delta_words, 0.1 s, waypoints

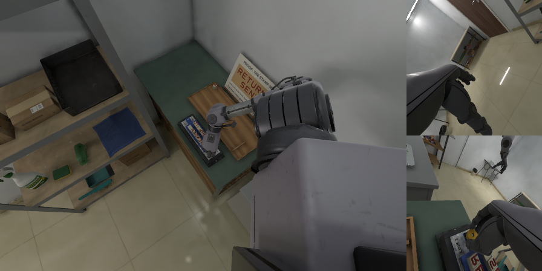R 49 889 311, -1 100 -4, -29 -4 -96, 21, tips 14 27 124, 22 63 125, 5 63 126, -11 40 63, -27 38 56. L -150 818 -324, -3 94 -33, 96 12 25, 96, tips 15 12 123, 26 -105 124, 5 -106 125, -16 -106 122, -40 -102 103. Base. Head -83 66. Camera 1751, 0 91 41, 100 0 0

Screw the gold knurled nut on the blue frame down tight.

R right 1 near 2 cw 28 close 14t502516495i500495498m500492497r500500498l500500498 L down 1 near 1 tipaway 0t500500500r500500500 B500500500 E502500
